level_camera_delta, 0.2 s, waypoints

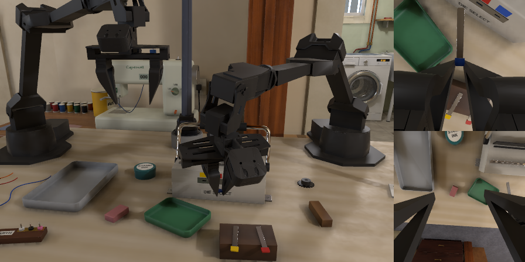R -128 125 617, -1 100 3, 100 1 -3, 66. L 41 278 520, -2 97 23, 97 -4 26, 11. Camera 349, 0 30 95, 100 1 0

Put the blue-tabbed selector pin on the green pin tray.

R500500500500500500500 L489493502498472497490
